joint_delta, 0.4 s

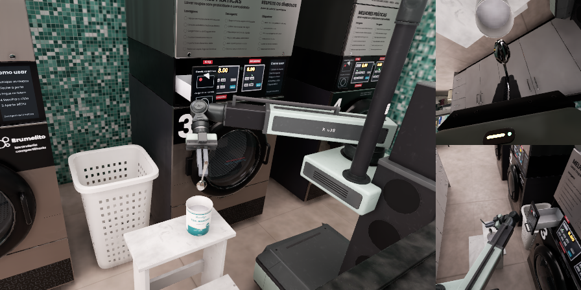R joints -53 131 51 -102 -99, 256 592 787, -74 29 -61, -37 -93 1, 7. Torso joints 443. Camera -522 1054 1331, 75 -50 -43, -52 -85 8

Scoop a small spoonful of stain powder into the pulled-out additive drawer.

R498499495502500494 T459
